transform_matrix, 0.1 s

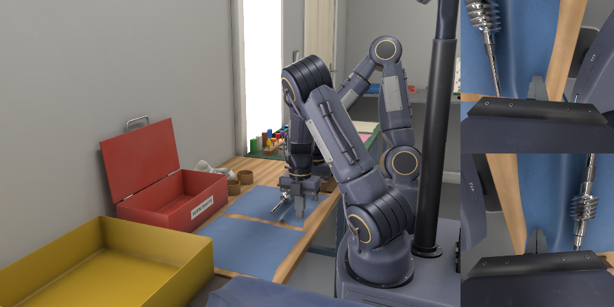R 318 -181 14, 0 0 -100, 100 0 0, 0. L 318 -32 14, 0 0 -100, -100 0 0, 0. Camera -61 1112 560, 45 -85 -28, -89 -46 -4
right matrix: -0.002 1.000 -0.005 0.318 1.000 0.002 0.001 -0.181 0.001 -0.005 -1.000 0.014; gripper: 0.000
left matrix: -0.001 -1.000 -0.005 0.318 -1.000 0.001 0.002 -0.032 -0.002 0.005 -1.000 0.014; gripper: 0.000

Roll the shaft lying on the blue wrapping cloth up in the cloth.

right matrix: -0.003 1.000 -0.003 0.318 1.000 0.003 0.001 -0.181 0.001 -0.003 -1.000 0.021; gripper: 0.005
left matrix: -0.002 -1.000 -0.003 0.318 -1.000 0.002 0.002 -0.032 -0.002 0.003 -1.000 0.020; gripper: 0.003
